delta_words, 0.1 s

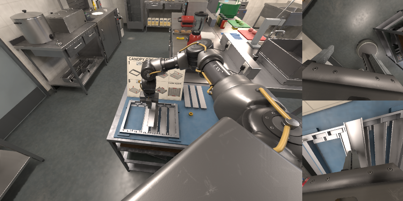R -10 617 501, 0 100 3, 99 0 -10, 1. L -600 373 -51, 0 100 0, 82 0 57, 110. Base. Head -35 48. Camera 698, 0 74 67, 100 0 0

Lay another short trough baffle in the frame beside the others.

R left 54 near 7 tipaway 0 close 1 L right 0 tipaway 0 B500500500
